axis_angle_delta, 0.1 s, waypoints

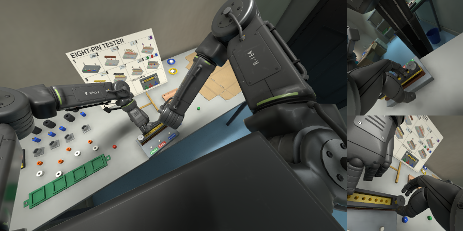R 409 -111 898, 0 0 -100, 98 -19 0, 33, tips 13 17 104, 20 62 105, 5 62 105, -8 35 55, -18 33 49. L 413 9 885, -1 -1 -100, 93 37 -1, 42, tips 13 -12 105, 20 -66 105, 5 -67 105, -8 -34 55, -18 -33 50. Base. Camera 114 -27 1434, 47 -21 -86, -40 -92 0

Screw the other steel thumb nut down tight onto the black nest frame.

right position: 0.1 -0.1 0.3; rotation: -0.01 0.00 1.00 27.2; gripper: 3.3; thumb: 0.0 0.0 0.0; index: 0.0 0.0 0.0; middle: 0.0 0.0 0.0; ring: 0.0 0.0 0.0; little: 0.1 -0.1 0.1
left position: 0.0 0.1 -0.6; rotation: 0.71 -0.71 0.02 0.8; gripper: 4.3; thumb: 0.0 0.1 0.0; index: 0.1 0.0 -0.1; middle: 0.1 -0.2 0.2; ring: 0.0 0.0 -0.1; little: 0.0 0.0 0.0
base: 0.0 0.0 0.0
